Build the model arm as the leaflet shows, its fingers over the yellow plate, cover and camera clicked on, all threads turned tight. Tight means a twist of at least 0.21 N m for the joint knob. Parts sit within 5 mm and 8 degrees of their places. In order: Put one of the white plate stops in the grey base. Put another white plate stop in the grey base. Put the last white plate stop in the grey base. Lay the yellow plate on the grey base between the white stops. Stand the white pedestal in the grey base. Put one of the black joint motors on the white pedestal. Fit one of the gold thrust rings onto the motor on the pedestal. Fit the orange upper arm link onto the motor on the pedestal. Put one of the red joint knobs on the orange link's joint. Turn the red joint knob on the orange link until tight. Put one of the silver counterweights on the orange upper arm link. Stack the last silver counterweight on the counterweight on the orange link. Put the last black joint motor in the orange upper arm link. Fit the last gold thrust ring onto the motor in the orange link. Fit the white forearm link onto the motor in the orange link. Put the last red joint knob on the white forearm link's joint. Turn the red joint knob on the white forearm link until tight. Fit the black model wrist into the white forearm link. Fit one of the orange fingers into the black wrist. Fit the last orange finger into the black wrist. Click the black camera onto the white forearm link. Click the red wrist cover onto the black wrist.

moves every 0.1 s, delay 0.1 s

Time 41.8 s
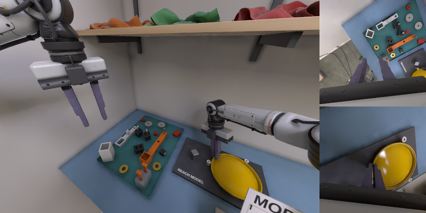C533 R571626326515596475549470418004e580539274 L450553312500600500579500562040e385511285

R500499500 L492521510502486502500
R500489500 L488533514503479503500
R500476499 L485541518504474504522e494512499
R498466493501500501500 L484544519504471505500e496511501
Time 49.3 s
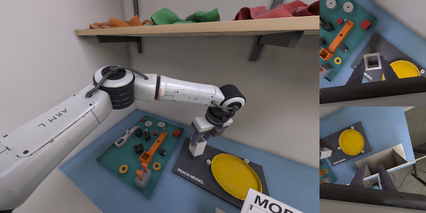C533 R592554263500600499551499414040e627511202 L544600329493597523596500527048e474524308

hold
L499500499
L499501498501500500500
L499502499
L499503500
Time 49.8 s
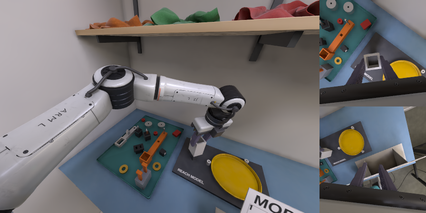C533 R592554263500600499551499414040e627511202 L544601328493597524596500527048e474524308

L499505500
L500505500
L500503500
hold
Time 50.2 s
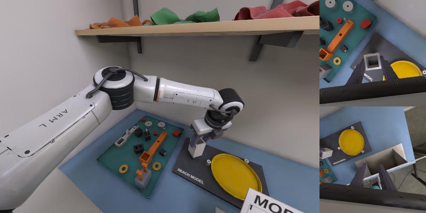C533 R592554263500600499551499414040e627511202 L543603328493597524596500527048e474525309

hold
hold
L500505499
L500511499
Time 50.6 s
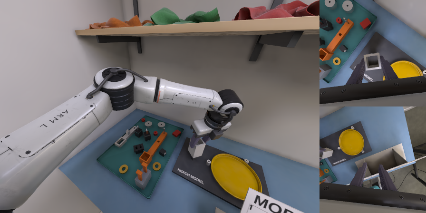C533 R592554263500600499551499414040e627511202 L543603328493597524596500527048e474525309

L500515500
L500516500
L500515500
L500511499
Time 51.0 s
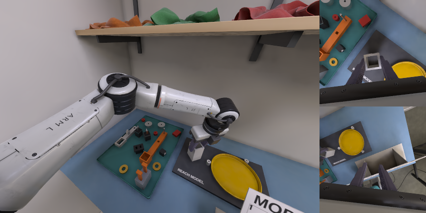C533 R592554263500600499551499414040e627511202 L543610328493597524596500527048e474528309

L500505499
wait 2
L500501500500500500510
L500501500500500500508
hold
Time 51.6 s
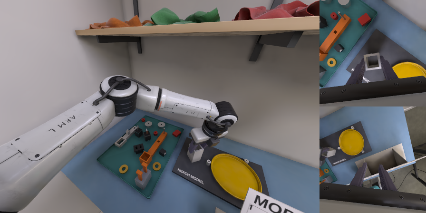C533 R592554263500600500551499414040e627511202 L544613328493597524596500527049e475530309

hold
hold
hold
L500494500
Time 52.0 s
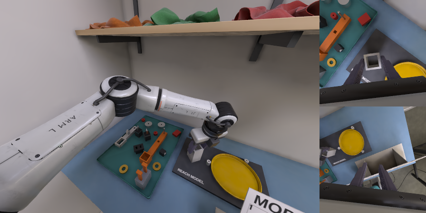C533 R592554263500600499551499414040e627511202 L544613328493597524596500527056e475530309

L500483500
L499473500
L497467501499500499500
L489469505498499499492
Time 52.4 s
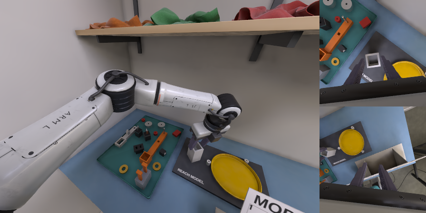C533 R592554263500600499551499414040e627511202 L543602328494597524596499527056e473525309

L477477511497498499500
L466487517496497499500e468492510
L459496521495497499500e461495510
L455501522494497499500
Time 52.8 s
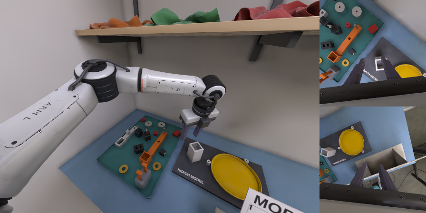C533 R592554263500600500551500414040e627511202 L532595334495598519595499530049e463521312

L454503523495496499500
L453505523495496499500
L453505524495497499500
L454504524495497499500
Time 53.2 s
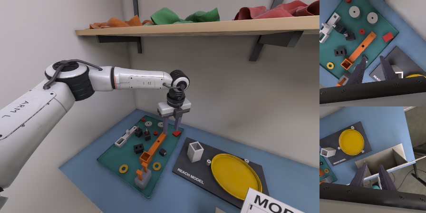C533 R592553263500600500551500414040e627511202 L511597345497599511594499535048e444522315

L454504523495496499500
L455506522496497499500
L456509523496497498500
L463512519496497499500
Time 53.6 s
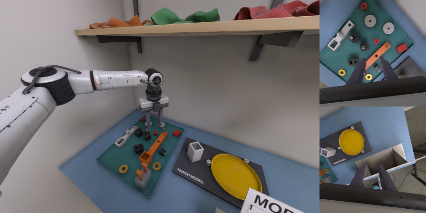C533 R592553263500600500551500414040e627511202 L491599355499600504592500539048e428526315

L476514512498498500500
L488512506499499500500
L496506502
hold
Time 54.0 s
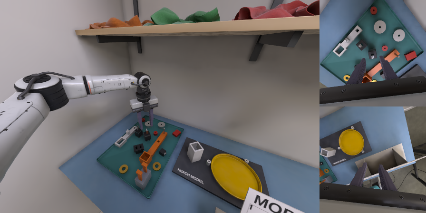C533 R592553263500600500551499414040e627511202 L481604360500600500591500542048e422530315

hold
hold
L500506500
L500514500e500502500
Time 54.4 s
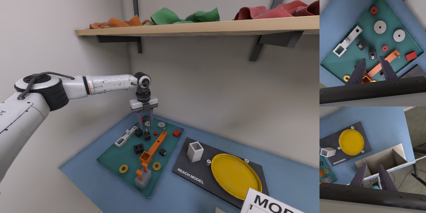C533 R592553263500600500551499414040e627511202 L481605360500600500591500542048e422531315

L500519500
L501520500
L500521500
L500520500
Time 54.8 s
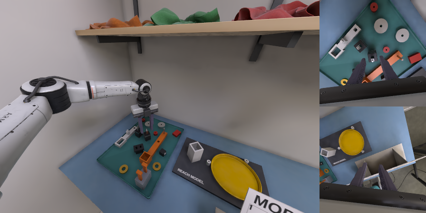C533 R592554263500600499551499414040e627511202 L482613360500600500591500542048e422533315

L500518500
L500514500
L500508500
hold
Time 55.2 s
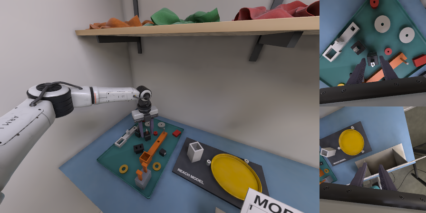C533 R592554263500600499551499414040e627511202 L481621360500600500591500542048e423537316

hold
L500499500500500500460
L500499500500500500460
L500500500500500500460
L500500500500500500464
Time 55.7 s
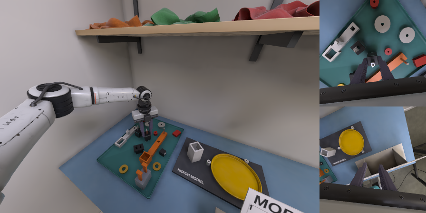C533 R592554263500600499551499414040e627511202 L481621360500600500591500542035e423537316

hold
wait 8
L500490500
L502481499
L514476494501501500500
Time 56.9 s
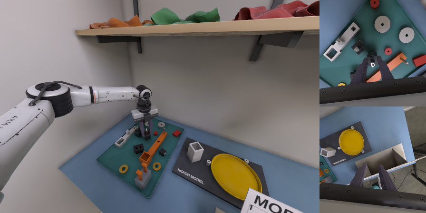C533 R592554263500600499551499414040e627511202 L482617360500600500591500542035e423535315

L526476487500502500500
L536475482500503500500
L542476479500503500500
L544478478500503500500e530486502
